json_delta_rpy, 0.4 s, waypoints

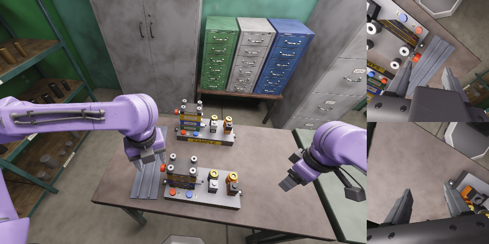R 341 -317 190, 0 -1 -100, -59 81 0, 60. L 342 121 241, 0 -1 -100, -40 91 -1, 60. Base. Camera 129 6 670, 67 5 -74, 8 -100 0

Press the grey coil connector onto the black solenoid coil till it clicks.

{"right": {"position": {"x": -0.2, "y": -0.1, "z": -0.2}, "rotation": {"roll": -0.1, "pitch": 0.0, "yaw": 0.0}}, "left": {"position": {"x": -0.7, "y": 83.5, "z": -40.2}, "rotation": {"roll": 0.5, "pitch": 0.1, "yaw": 11.1}}}
